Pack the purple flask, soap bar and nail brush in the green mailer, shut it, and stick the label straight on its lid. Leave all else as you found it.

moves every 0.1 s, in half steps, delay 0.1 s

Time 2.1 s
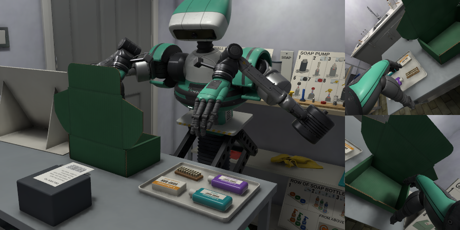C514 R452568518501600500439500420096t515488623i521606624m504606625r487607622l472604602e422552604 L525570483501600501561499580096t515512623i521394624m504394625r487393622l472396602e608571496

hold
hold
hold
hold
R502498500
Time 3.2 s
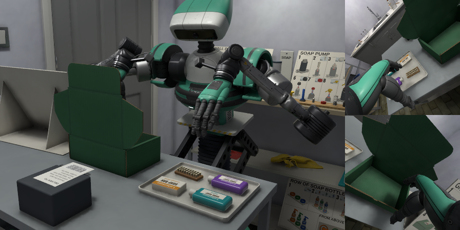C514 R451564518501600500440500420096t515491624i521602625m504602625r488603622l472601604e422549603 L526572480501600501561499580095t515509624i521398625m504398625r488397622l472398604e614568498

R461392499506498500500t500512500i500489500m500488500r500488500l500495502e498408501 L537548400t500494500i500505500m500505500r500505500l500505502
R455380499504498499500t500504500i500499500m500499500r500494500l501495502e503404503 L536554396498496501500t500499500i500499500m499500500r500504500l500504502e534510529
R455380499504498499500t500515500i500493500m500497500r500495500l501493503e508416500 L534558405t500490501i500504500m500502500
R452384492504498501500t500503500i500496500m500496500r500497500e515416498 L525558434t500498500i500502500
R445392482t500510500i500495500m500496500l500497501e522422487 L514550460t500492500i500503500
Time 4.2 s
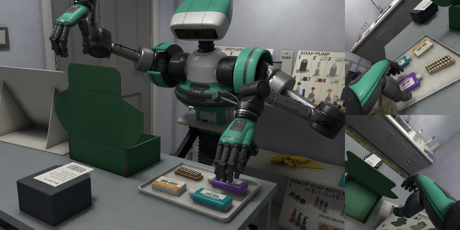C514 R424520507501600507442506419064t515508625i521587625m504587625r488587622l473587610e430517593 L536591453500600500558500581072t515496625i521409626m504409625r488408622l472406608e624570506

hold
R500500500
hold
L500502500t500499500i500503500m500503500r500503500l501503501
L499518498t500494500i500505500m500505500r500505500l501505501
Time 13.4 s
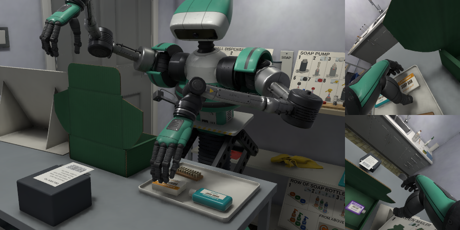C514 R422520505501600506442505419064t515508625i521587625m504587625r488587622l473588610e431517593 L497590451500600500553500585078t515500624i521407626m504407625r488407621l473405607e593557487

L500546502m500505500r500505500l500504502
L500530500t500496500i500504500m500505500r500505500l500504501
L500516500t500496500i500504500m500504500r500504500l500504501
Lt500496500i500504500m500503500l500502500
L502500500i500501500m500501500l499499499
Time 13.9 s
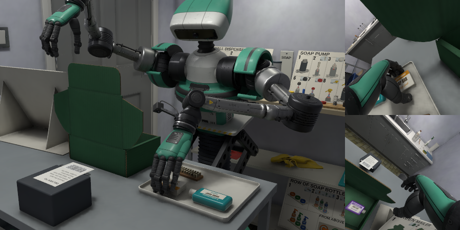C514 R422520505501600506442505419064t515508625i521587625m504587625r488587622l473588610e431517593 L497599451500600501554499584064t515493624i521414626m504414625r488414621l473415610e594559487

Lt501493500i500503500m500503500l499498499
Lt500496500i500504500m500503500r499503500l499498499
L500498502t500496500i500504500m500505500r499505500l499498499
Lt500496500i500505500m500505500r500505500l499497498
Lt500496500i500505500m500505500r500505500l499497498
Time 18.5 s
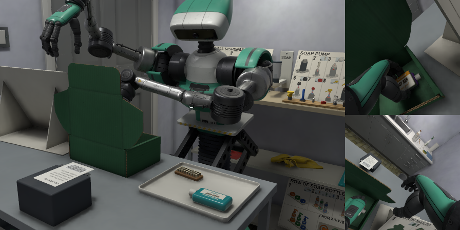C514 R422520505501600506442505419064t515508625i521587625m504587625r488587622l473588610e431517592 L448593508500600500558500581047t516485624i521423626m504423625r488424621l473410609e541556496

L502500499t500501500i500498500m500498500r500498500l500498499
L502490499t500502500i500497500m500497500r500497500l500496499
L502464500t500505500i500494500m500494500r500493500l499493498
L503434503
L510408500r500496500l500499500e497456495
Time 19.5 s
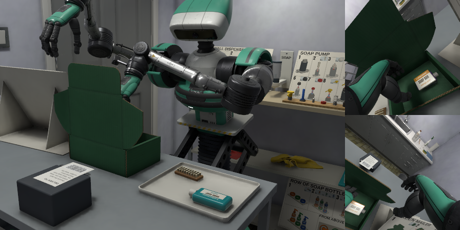C514 R422520505501600506442505419064t515508625i521587625m504587625r488587622l473588610e431517592 L465570497500600500558500582059t515491624i521416626m504416625r488416621l473410609e556548488

L619506418e633514471
L619508420l500502500e638512483
L618522424500502498500e641512496
L614540432500504498500l500501500
L600562445500508498500
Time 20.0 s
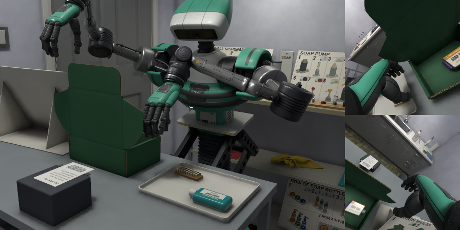C514 R422520505501600506442505419064t515508625i521587625m504587625r488587622l473588610e431517592 L495575478500600500559500581059t515491624i521416626m504416625r488416621l473413609e591552485

L586578462500512500500
L566574475500510500500
L547558485500508500500
L523532491
L507512496
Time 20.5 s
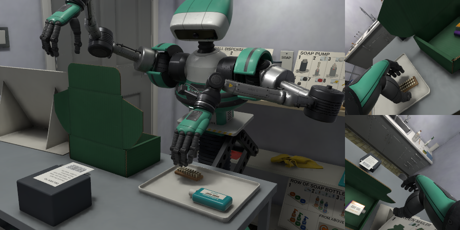C514 R422520505501600506442505419064t515508625i521587625m504587625r488587622l473588610e431517592 L511591471500600500565500576059t515491624i521416626m504416625r488416621l472413609e612554492

hold
hold
L500516500t500497500i500502500m500503500r500503500l500503500
L499532498500498500500t500495500i500505500m500505500r500505500l500505500
L499536498t500495500m500505500l500505500
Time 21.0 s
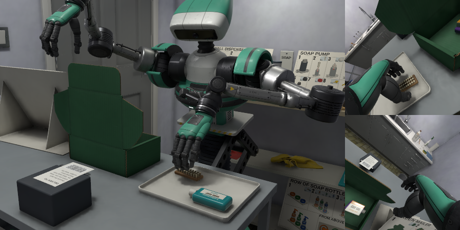C514 R422520505501600506442505419064t515508625i521587625m504587625r488587622l473588610e431517592 L511594471500600500565500576054t515488624i521418626m504419625r488419621l473417609e612554492

L500528498t500496500i500505500m500505500r500505500l500505500
L500524500t500496500i500505500m500504500
L502518500t500499500i500501500m501500500
L500510502t500495500i500503500m500501500l500501500
Lt501489498i500505499m500503499
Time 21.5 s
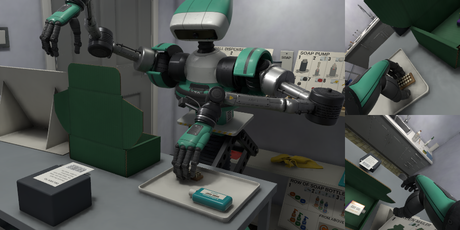C514 R422520505500600506442505419064t515508625i521587625m504587625r488587622l473588610e431517592 L511599471500600500565500576045t515484624i521423626m504423625r488423621l472422609e613556493

Lt501485498i500508499m500505499
Li500507499
L502506500m500504500r499508500l500508500
L501502502t501494499i499506499m500504500r499509500
L502500500r500507500
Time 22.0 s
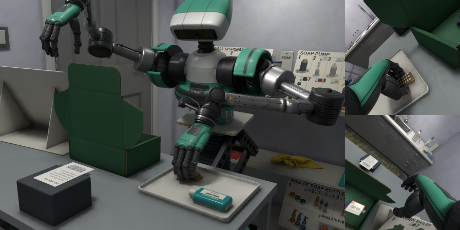C514 R422520505501600506442505419064t515508625i521587625m504587625r488587622l473588610e431517592 L511599471500600500565500576028t516472623i521428625m504428625r487429622l472428609e613556493

L502500500t500492498i500508499m500504499r500501500l500504500
Lt500491498m500504499r500501500
Lt499490498l500503500
hold
hold
L500496500
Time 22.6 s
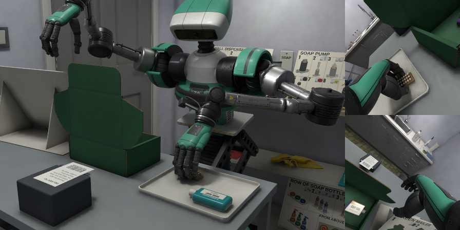C514 R422520505501600506442505419064t515508625i521587625m504587625r488587622l473588610e431517592 L511599471500600500565500576027t516472623i521430625m504430625r487430622l472433609e613556493

L500474500t500489498i499508499m500505500l500501500
L500448500e495480495
L500438502t500488497m500505499l500501500
L501444502t500486496i500509498m500506498r501502499l500502500
L500466502
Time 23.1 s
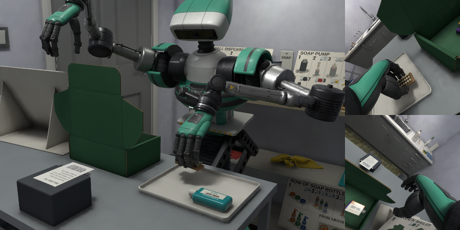C514 R422520505501600506442505419064t515508625i521587625m504587625r488587622l473588610e431517592 L511588471500600500565500576027t515473624i521431625m504431626r487431621l472435609e612552492

L500486500
hold
Lr499500500
L498496501
L480476505500496500500
L460454511500492500500
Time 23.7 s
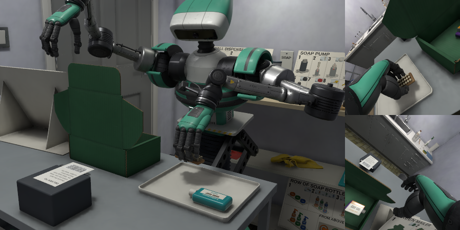C514 R422520505501600506442505419064t515508625i521587625m504587625r488587622l473588610e431517592 L510586471500600500564500577027t515473624i521431625m504431625r487432621l472436609e610552491

L435436523500490500500
L415432536500490498500
L401446551500492498500e370486476
L393468564498496500500e371486488
L392482570e374488500
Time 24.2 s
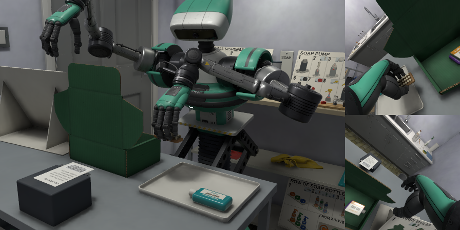C514 R422520505500600506442505419064t515508625i521587625m504587625r488587622l473588610e431517593 L490572479501600501558499581027t515473624i521431625m504431625r487432621l472436609e581550484

L396494571e378492511
L408518562t501497500i500504500m500503500r501501500l500502500e403502517
L428546548t500510504i500497502m500499502l500503500e432516518
L461558525t500507504i500500502m500502502r500504501l500505500e468524511
L487536509t499503503i500502501m500504501l500505500
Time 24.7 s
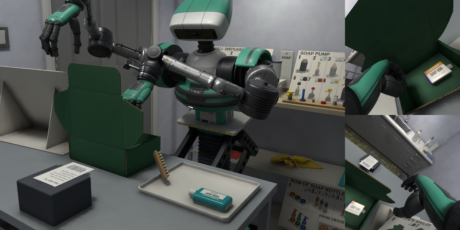C514 R422520505501600506442505419064t515508625i521587625m504587625r488587622l473588610e431517592 L467576495501600500558499581013t515465623i521438625m504436625r488433621l472438609e559552487

Lt500497501i500505500m500506500r500504500l500506500
L502498499t500495500i500506500m500506500r500506500l501506500
L502500500t500494500i500506500m500506500
Lt500494500i500506500m500506500r500505500
L500498500t500495500i500505500m500506500r500506500l500501500
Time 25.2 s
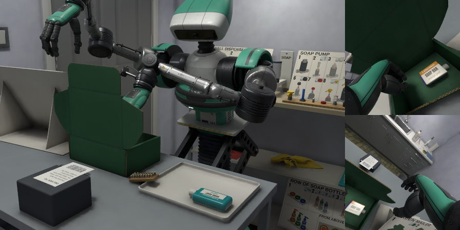C514 R422520505501600506442505419064t515507625i521587625m504587625r488587622l473588610e431517592 L467579495501600500558500581001t515461625i521446626m504445626r487441622l473447609e559553487

L500498500t500493498i500505499m500503499r500508500
L504488499t500496498i500502499m500499499r500504500l499498500
L511466497t500509500i500490501m500488501r499490501l497488502
L526454486500498502500t500523501i501480501m500477501r500474501l499475501
L547464470501496504500t500528500i500473499m500475500r500472500l501473499
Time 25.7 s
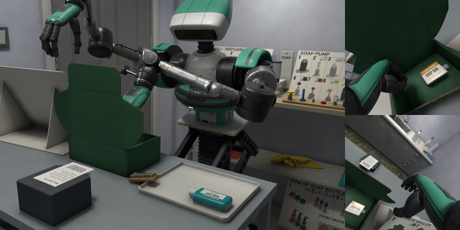C514 R422520505501600506442505419064t515508625i521587625m504587625r488587622l473588610e431517592 L468575494500600500558500581006t515463625i521442627m504441626r487441623l470439611e561551487

R502498500 L564482458501496504500t500521499m500485499r501483498
L570494450501496504500t500511499i500489499m500490499r501493498l502492499
L570500450501496504500i500496500e587502491
L570504450499496504500r500499500l500499500
L567506447499496506500
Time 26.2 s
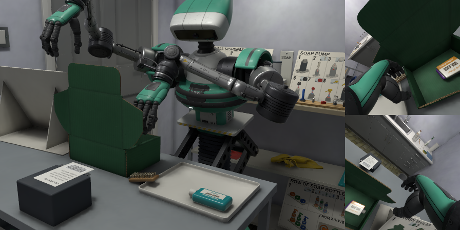C514 R422520505501600506442505419064t515508625i521587625m504587625r488587622l473588610e431517592 L484572483496600500555502584055t515489624i521418626m504418625r488417621l473415610e581551484

L560510441499494506500
L545518437498492508500
L520528435496492507500
L497538437496492507500
L482542442494492509500
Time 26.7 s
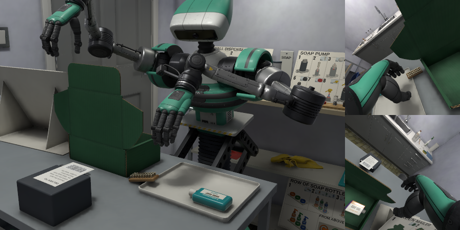C514 R422520505500600506442505419064t515508625i521587625m504587625r488587622l473588610e431517592 L495577467490599497550507586056t515489624i521418626m504417625r488417621l472415609e595554486

L473542450494492509500
L472540464494492507500e484512500
L474536479
L476534496
L482528506
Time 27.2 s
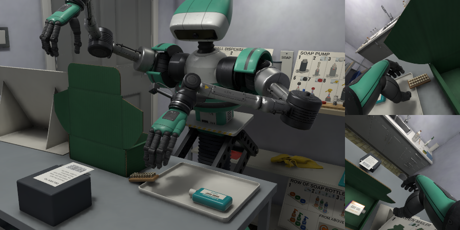C514 R422520505500600506442505419064t515508625i521587625m504587625r488587622l473588610e431517592 L489587457485599493544513589056t515489624i521418626m504417625r488417621l472415609e591558486

L490514506
hold
hold
hold
hold
L492510506t500494500i500505500m500505500r500505500l500504500
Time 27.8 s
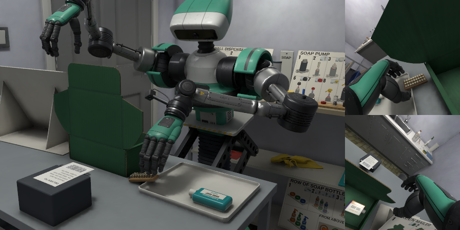C514 R422520505501600506442505419064t515508625i521587625m504587625r488587622l473588610e431517592 L487590458485599493544513589056t515489624i521418626m504417625r488417621l472415609e590559486

L483522510
L481528512t500495500i500505500m500505500r500505500l500504500
L484524508t500496500i500506500m500505500r500505500l500504500
L490522506t500496500i500506500m500505500r500505500l500504500
L493520504t500496500i500506500m500505500r500505500l500504500
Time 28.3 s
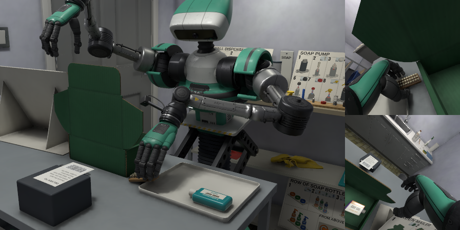C514 R422520505501600506442505419064t515508625i521587625m504587625r488587622l473588610e431517592 L483596460485599493544513589040t515481624i521427626m504426625r488425621l472422609e587562487

L497512503t500496500i500506500m500505500r500505500l500504500
Lt500496500i500506500m500505500r500505500l500504500
L500502502t500496500i500506500m500505500r500505500l500504500
Lt500496500i500506500m500505500r500505500l500505500
Lt500501500i500501499m500505500r500505500l500505500
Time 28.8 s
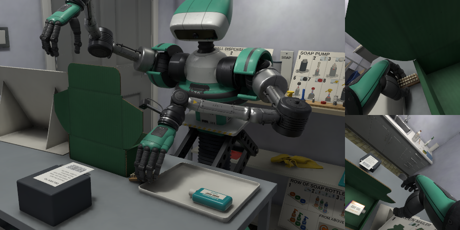C514 R422520505501600506442505419064t515508625i521587625m504587625r488587622l473588610e431517592 L482597460485599492544514589029t515477625i521434626m504432625r488433622l472429609e586563487

Li500500499m500505500r500499500l500505500
Lm500505500l500506500
L502502500m500505500r500498500l500506500
L506492500t500493499i500502500m500501500r500501500l501503500
L513478497t501487498i500505499m501502499
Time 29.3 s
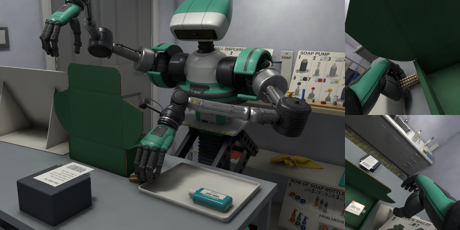C514 R422520505501600506442505419064t515508625i521587625m504587625r488587622l473588610e431517592 L483597460485599493544513589029t515479625i521435625m504435626r488432622l472437609e587562487

L524462496t501483496i499507498m501503498r500502499
L532456498t500486497m500506497r500502499
L532458498t500486497i500508498m500508497l500502500
L527466499i500508498r500501500
L517480498
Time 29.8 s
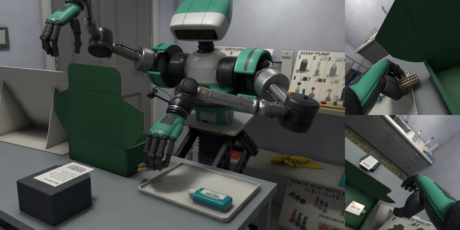C514 R422520505501600506442505419064t515508625i521587625m504587625r488587622l473588610e431517592 L490587459485599493544513589025t516476624i521437625m504434625r488434621l473439609e593559487

hold
hold
hold
L510478517503504495500e505482497
L521452532505510489500
L527430548506516483500
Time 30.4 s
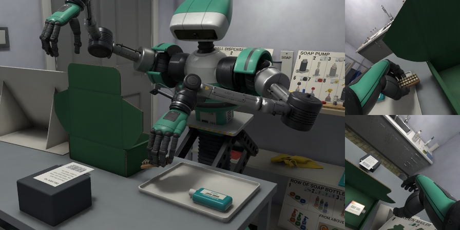C514 R422520505501600506442505419064t515508625i521587625m504587625r488587622l473588610e431517592 L491585460486599494545512588025t516476625i521437625m504434625r488434621l473439609e593557487

L522424561507518479500
L492432572506516483500
L458450578505512487500
L429470577e403482492
L414484571t499485496m500506498e397484499
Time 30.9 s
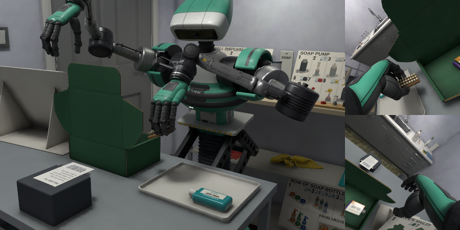C514 R422520505500600506442505419064t515508625i521587625m504587625r488587622l473588610e431517592 L490568478500600500558500582025t516476625i521437625m504434625r488434621l473439609e580549484

L411494568e395488509
L414502565e403492515
L434528551
L457558533
L480580514
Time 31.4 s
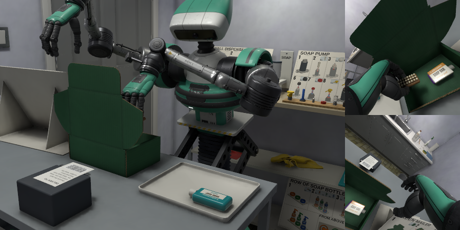C514 R422520505501600506442505419064t515507625i521587625m504587625r488587622l473588610e431517592 L469571493501600500558499582025t515476624i521437625m503434625r487434621l473439609e560550487

L494584500
L503576497
L505564497
L505548495
L508536492e517510498
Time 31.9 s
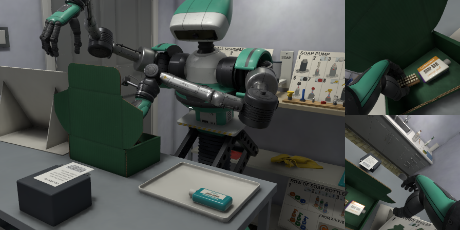C514 R422520505501600506442505419064t515508625i521587625m504587625r488587622l473588610e431517592 L468590494501600501558499582025t515476624i521437625m503434625r487434621l473439609e563558488

L516520487e522502495
L523510481e528500495
L526504478
L526502478
L526504478
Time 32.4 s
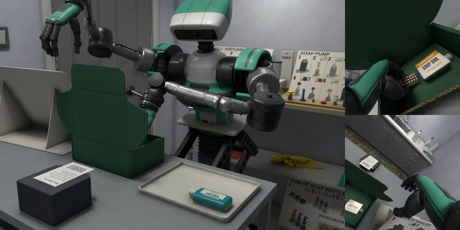C514 R422520505501600506442505419064t515508625i521587625m504587625r488587622l473588610e431517592 L473594490501600500558500582025t515476624i521437625m503434625r487434621l473439609e570559486

L523506481
L516512487
L505518495l498500500
L500524500
L500522500
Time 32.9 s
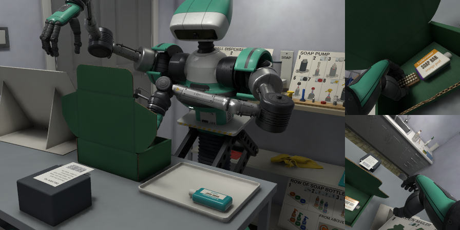C514 R422520505501600506442505419064t515508625i521587625m504587625r488587622l473588610e431517592 L477597486501600500558499582024t514475624i521436625m503436625r487434621l473439609e574560486

L500512500
hold
hold
hold
R497520495509498496500 Lt501492499i500504499m500502500
